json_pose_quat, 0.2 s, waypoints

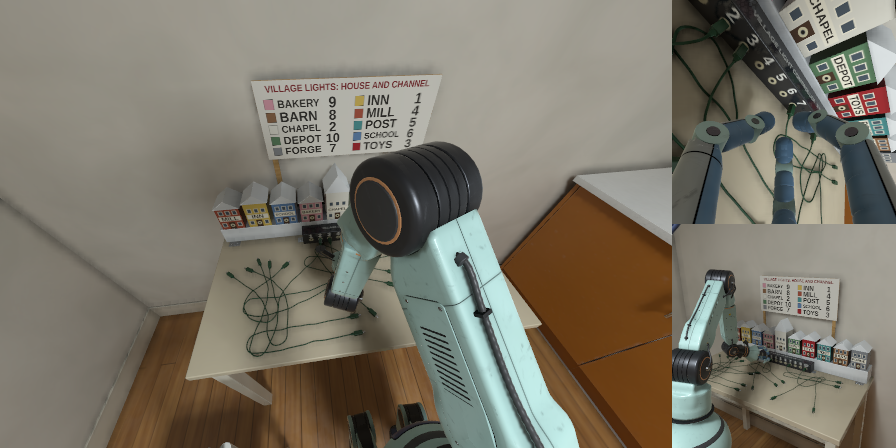R 516 86 904, 86 -25 -45, 0 -88 48, 20, tips 0 -19 147, 16 9 147, -15 9 147. Base. Camera 54 198 1503, 69 -10 -71, -14 -99 0
{"arm": {"position": [0.516, 0.086, 0.904], "rotation": [0.214, 0.843, 0.121, 0.478], "gripper": 0.020, "thumb": [0.000, -0.019, 0.147], "index": [0.016, 0.009, 0.147], "middle": [-0.015, 0.009, 0.147]}, "base": [0.000, 0.000, 0.000]}

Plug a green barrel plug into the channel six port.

{"arm": {"position": [0.457, 0.148, 0.898], "rotation": [0.300, 0.864, -0.058, 0.400], "gripper": 0.024, "thumb": [0.000, -0.019, 0.146], "index": [0.018, 0.010, 0.147], "middle": [-0.017, 0.010, 0.147]}, "base": [-0.001, 0.000, 0.000]}
